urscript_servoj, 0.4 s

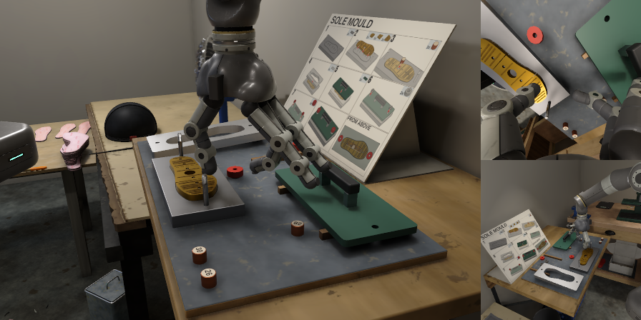R joints -15 26 -8 96 -15 69 -6, 609 89 75, 0 0 -100, 99 -13 0, 59, tips 0 -51 175, 30 125 157, 0 31 160, -30 124 157. Torso joints 688. Base. Camera 821 -501 332, -31 88 -36, 95 32 -3
servoj([-0.2641, 0.4488, -0.1349, 1.6814, -0.2572, 1.1977, -0.0986])
rq_move(157)
set_thumb([0.000, -0.051, 0.175])
set_index([0.030, 0.125, 0.157])
set_middle([0.000, 0.031, 0.160])
set_ring([-0.030, 0.124, 0.157])
set_torso([0.688])
set_base([0.000, 0.000, 0.0000])

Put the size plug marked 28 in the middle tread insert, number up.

servoj([-0.2509, 0.5455, -0.2057, 1.5346, -0.2275, 1.2598, 0.1079])
rq_move(200)
set_thumb([0.000, -0.032, 0.158])
set_index([0.030, 0.124, 0.157])
set_middle([0.000, 0.022, 0.160])
set_base([0.000, 0.000, -0.0001])
